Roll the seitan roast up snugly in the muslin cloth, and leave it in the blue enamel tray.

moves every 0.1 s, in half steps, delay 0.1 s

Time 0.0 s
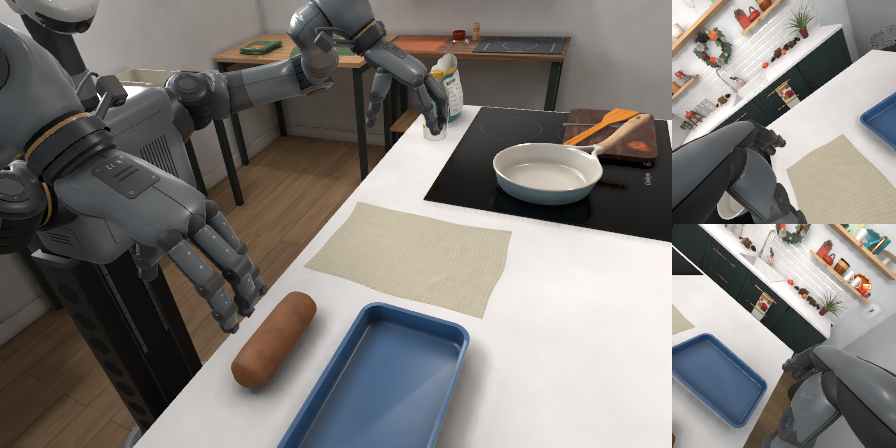C534 R460568327499600500593501462096t517487622i529606624m506607625r482607621e360562316 L521578435499600501407499538096t517513622i529394623m506393625r482393621e476577519

hold
B495500506
B482500519
R497498503 L497498503 B466499537
L489492510 B456498550
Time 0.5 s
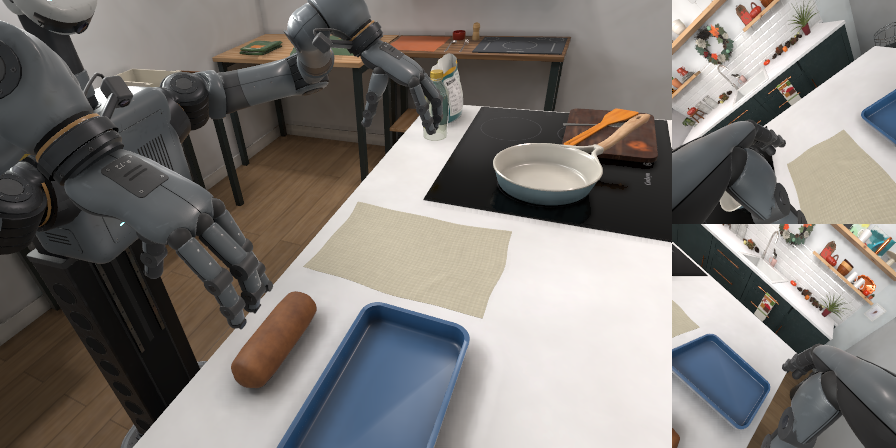C534 R461569336499600501595502469096t517487622i529606623m506607625r482607621e359562318 L514579448499600501405498531096t517513622i529394623m506393625r482393621e466577527

R487490512 B454498553
L492496508 B461498542
B475499526
R512510488 L512506488
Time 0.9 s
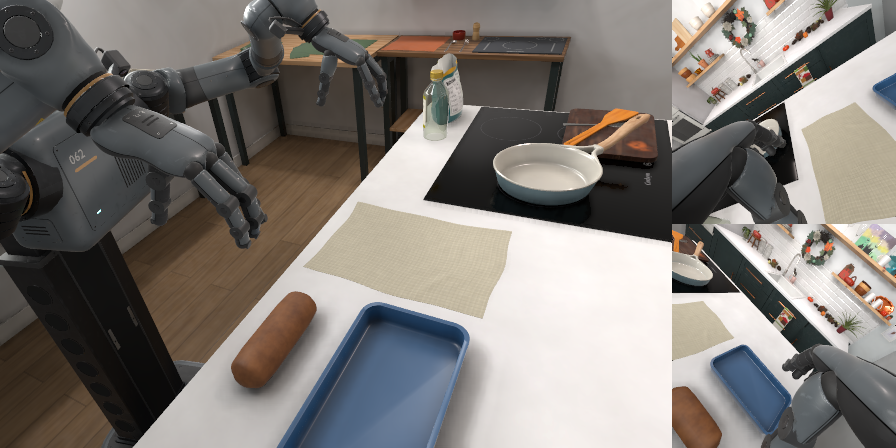C534 R456566355500600500598500480096t517487622i529606623m506607625r482607621e361562323 L495577472500600500402500520096t517513622i529394623m506393625r482393621e438577545

R514510488 L514506486
hold
hold
hold
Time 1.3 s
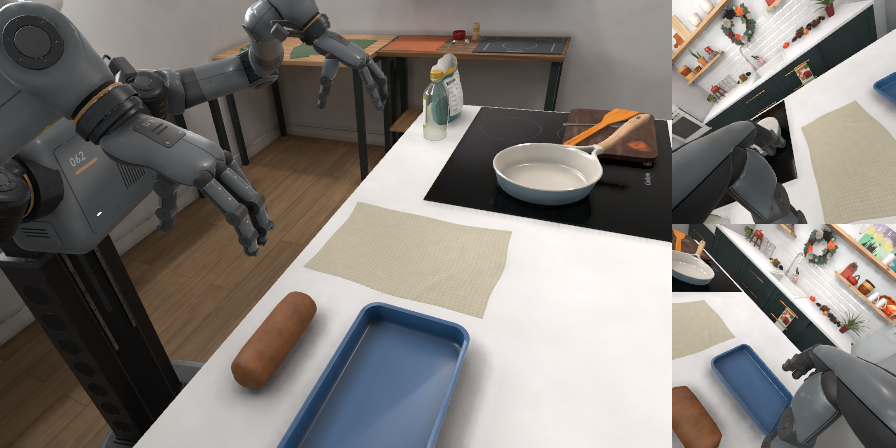C534 R458568352499600501598501479096t517487622i529606623m506607625r482607621e360562323 L499579469499600501402499521096t517513622i529394623m506393625r482393621e439577544

hold
hold
hold
R502502498
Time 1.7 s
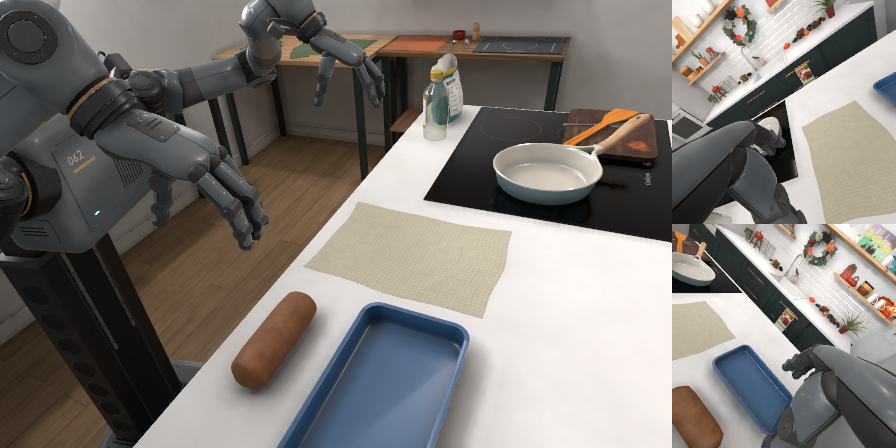C534 R457568352499600500598501479096t517487622i529606623m506607625r482607621e360562323 L498578469499600500402499520096t517513622i529394623m506393625r482393621e439577544

hold
R497504505t500504501i500496501m500496500r500496500 L499502504t500496501i500504501m500504500r500505500
R500520510500504500500m500495500r500495500 L506510509500504500500t500491502i499509501m500510500r501510500
R505542515500508500500i500495501m500495500r500495500 L517522517500506500500t500490501i499512501m500512500r501512500
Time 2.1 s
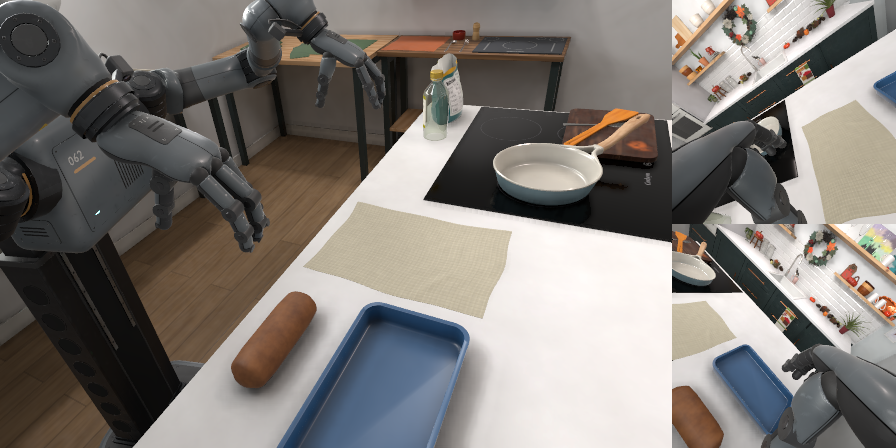C534 R457570353499600500598501478096t517490623i529602624m506604625r482603621e360562323 L498579470499600500402499522093t517508623i529399625m506398625r483399621e438577545

R506566523500510500500t500504501m500499500r500496500 L525534528500508500500t500488500i499512500m500512500r501512500
R503582532500512500500t500511502i500495501m500498500 L530542535500512500500t500489500i499511500m500512500r501512500
R502590536500516498500t500503501i500499500m500499500 L535548541500514500500t500488500i499511500m500512500r501512500
R504594536500516498500t500507501i500497500m500497500 L538552544500514498500t500487500i499511500m500512500r501511500
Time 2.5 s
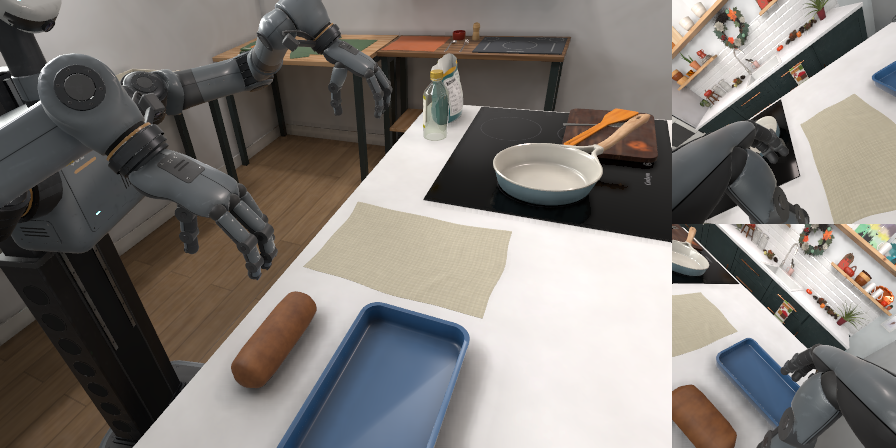C534 R458589361500600500595500467086t517497624i528598625m506601625r483599621e359565322 L505589479499600501405499531059t517492624i527416625m506416625r484416621e434581550

R506596535500514500500t500497499i500501499 L538556544500514498500t500491500i500503500m500501500r500504500
R506596535500514500500 L540556546500514500500t500501500i500501500m500501500r500501500
R504596536500514500500i500502500 L540554544498514500500t500498500i500502500m500503500r500502500
R504592536500512500500 L538552542498514498500t500489499i499508499m500505499
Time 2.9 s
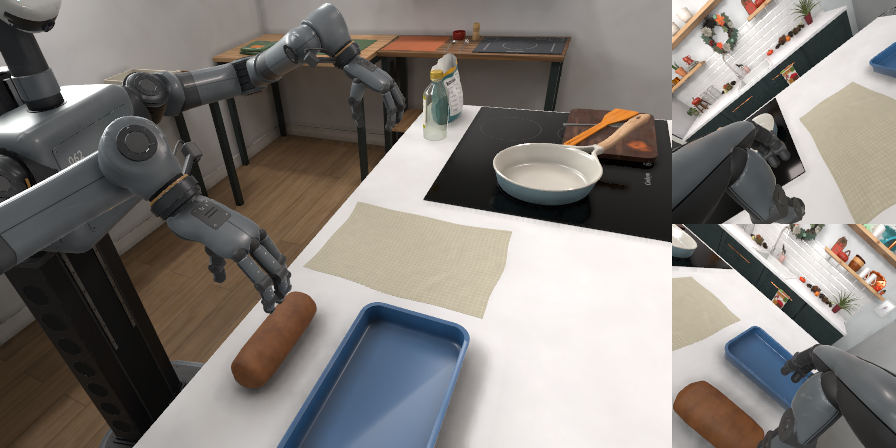C534 R459607367500600500591500459087t517496624i528599625m506599625r483599621e365575322 L513600487499600500408499540052t517488624i527420625m506419625r484420621e429586554

R504588534500510500500t500499500 L533546537500512498500t499500500i500501500m500501500r500501500
R503578530 L526538532500510500500t500501500i500499500m500501500r500501500
R502558522 L518528523500508500500i500498500
R500534514 L513516514
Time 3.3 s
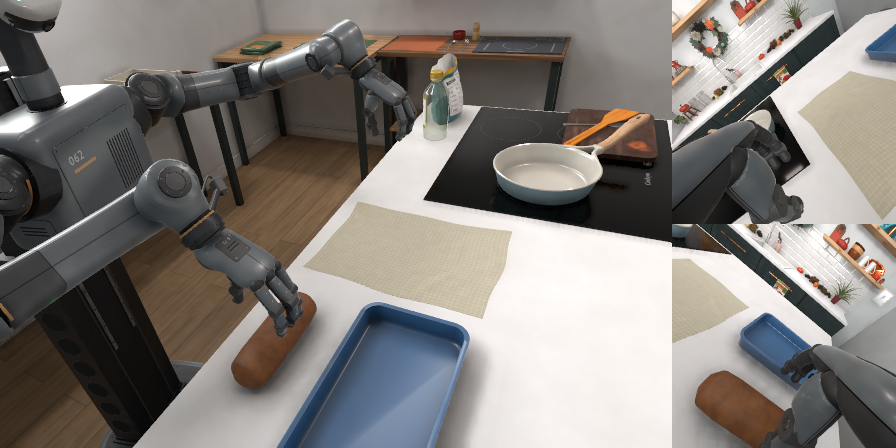C534 R460624374500600500589500455088t517495624i528599625m506599625r483599621e370585323 L519609495500600500412500547046t517485624i526422625m506422624r485421621e428589555

R499516506
L500502500
L498500498500502500500
hold
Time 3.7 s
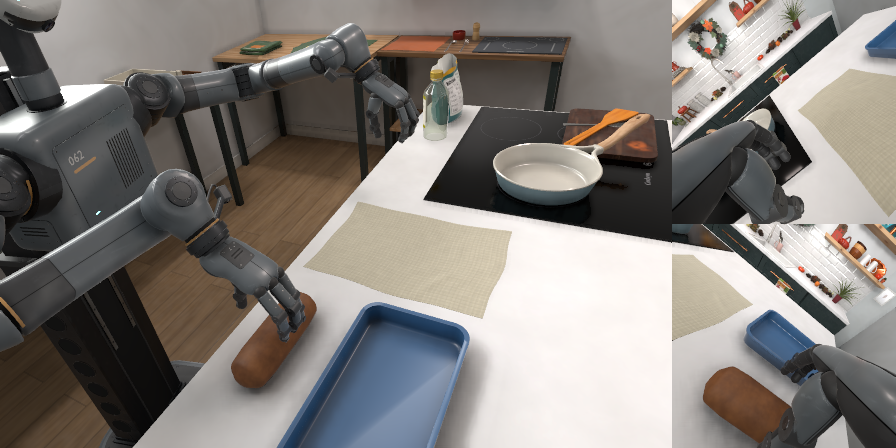C534 R460625374500600500589500455088t517495624i528599625m506599625r483599621e370587323 L519609495500600500412500548046t517485624i526422624m506422624r485422621e428589555

hold
R500514500
R502530500
R502546500e498516502
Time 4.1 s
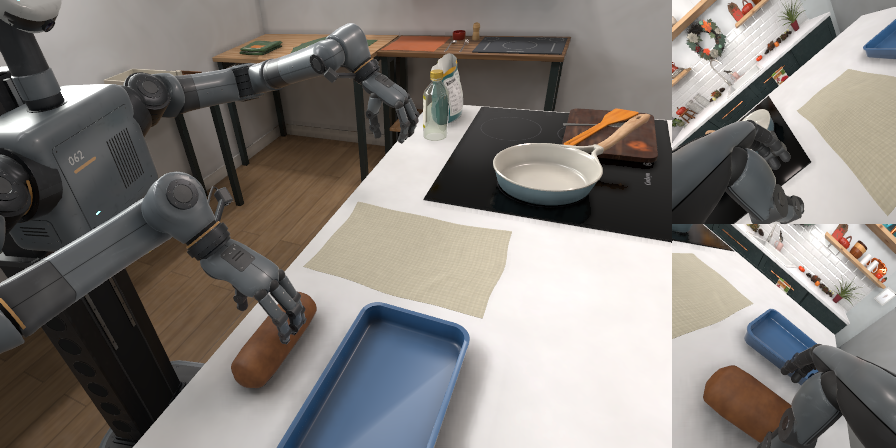C534 R460628374500600500589500455088t517495624i528599625m506599625r483599621e370588323 L519609495500600500412500548046t517485624i526422624m506422624r485422621e428589555

R502556500500502500500e498518502
R502554500
R502544500t500503500i500498500m500497500r500498500
R500534502t500504501m500499500r500496500
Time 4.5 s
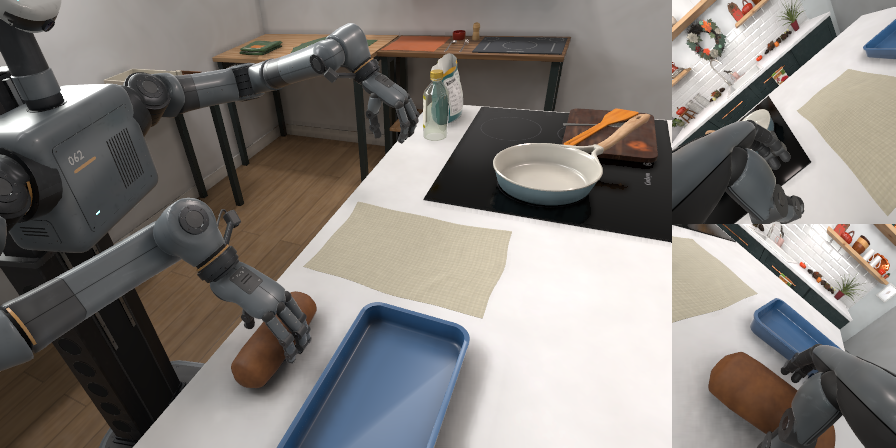C534 R460639374500600500589500454086t517495624i528598625m506598625r483599621e370592324 L519609495500600500412500548046t517485624i526422624m506422624r485422621e428589555

R500524500t500516502i499492501m500495500
R500512498t500501500i500499500m500499500
R500504500t500511501i500494501m500496500
Rt501521499i499488501m500493500
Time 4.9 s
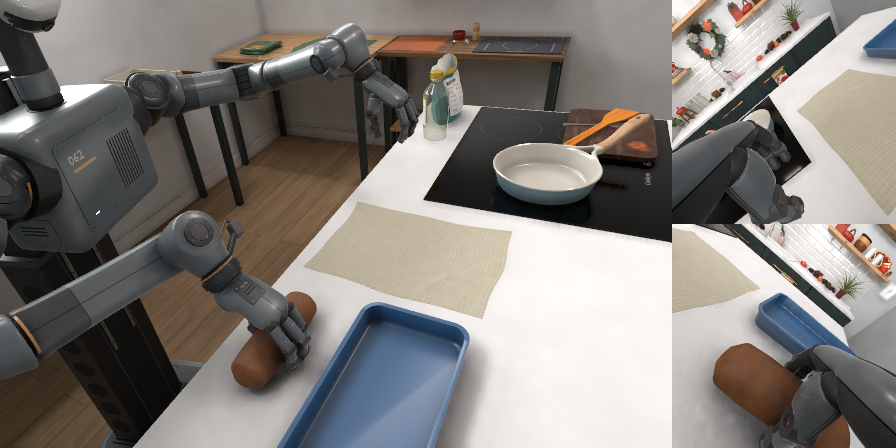C534 R460643374500600500589500454074t517504625i528594626m506595625r483596621e370594324 L519609495500600500412500548046t517485624i526422624m506422624r485422621e428589555

Rt501525499i499486501m500492500
Rt500489498i501506499m500503500
Rt500482498i501508498 L502500500
Rt500480497i501509498
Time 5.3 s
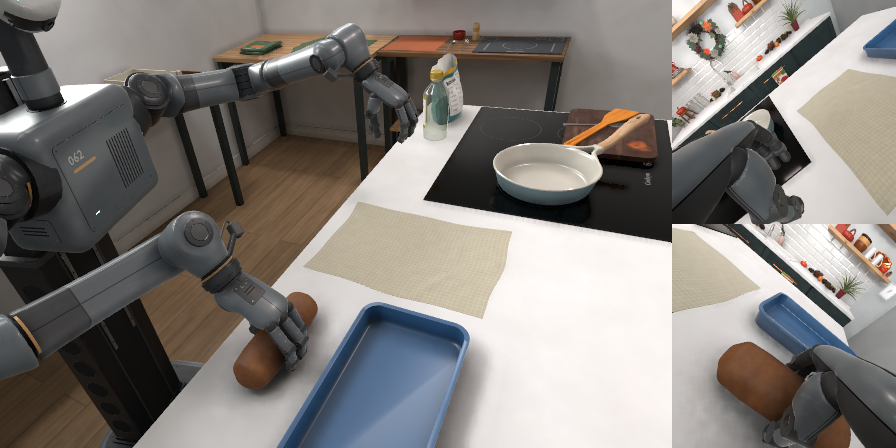C534 R460643374500600500589500454073t517503624i528593625m506593625r483596621e370594324 L520609495500600500412500548046t517485624i526422624m506422624r485422621e428589555

Rt500493499i500503499
Rt500501500
Rt500504501i500497501m500498500r500499500
Rt500507500i499493500m500495500r500495500
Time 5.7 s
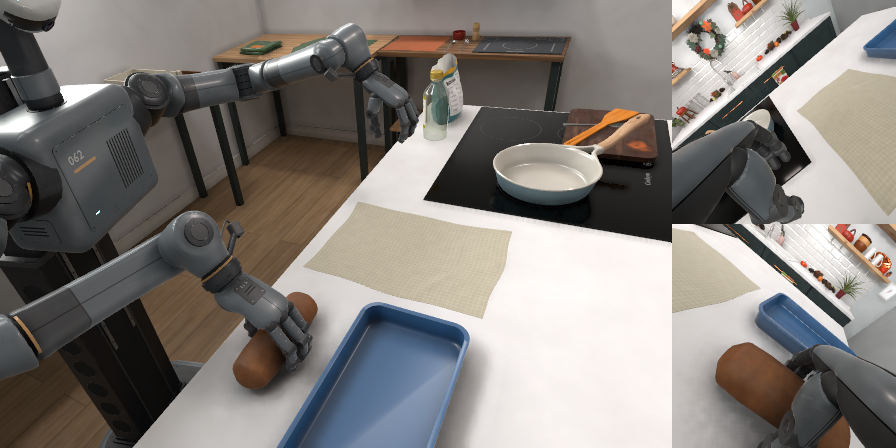C534 R460643374500600500589500454080t517498624i528594625m506594625r483595621e370594324 L520609495500600500412500548046t517485624i526422624m506422624r485422621e428589555

Ri499494500m500495500
Rt500505500i500496500m500495500r500495500
Rt500506500i499495500m500495500r500495500
Rt500506500i499495500m500495500r500495500
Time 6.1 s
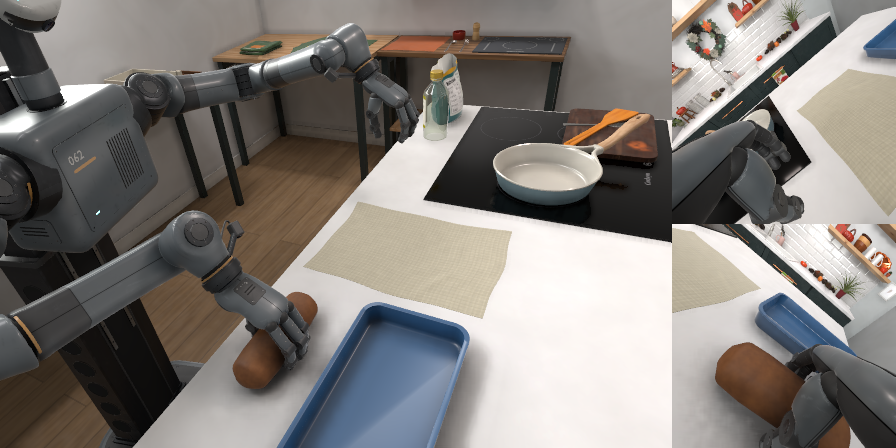C534 R460643374500600500589500454065t517505623i527587625m506587625r484589621e370594324 L520609495500600500412500548046t517485624i526422624m506422624r485422621e428589555

Rt500505500i500495500m500495500r500501500
Rt500505500i500501500m500495500r500501500
Rt500502500i500499500m500499500r500499500
Rt500508500i500495500m500499500r500499500
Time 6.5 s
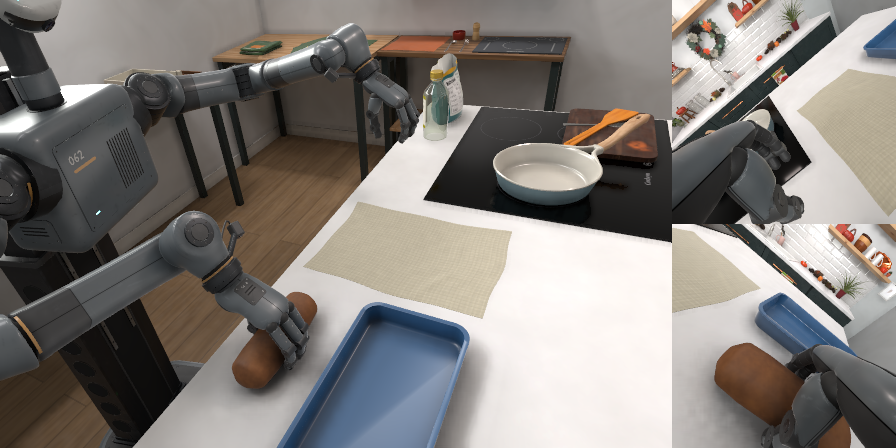C534 R460643374500600500589500454061t517508623i527586625m506585625r484588621e370594324 L520609495500600500412500548046t517485624i526422624m506422624r485422621e428589555

Rt501515499i499491500m500496499r500498500
Rt501518499i499490500m500495499r500498500
R500498500t501516499m500495499
R500482500t501517498i499489499m500493499r500497500
R500462500
R502430500500500498500
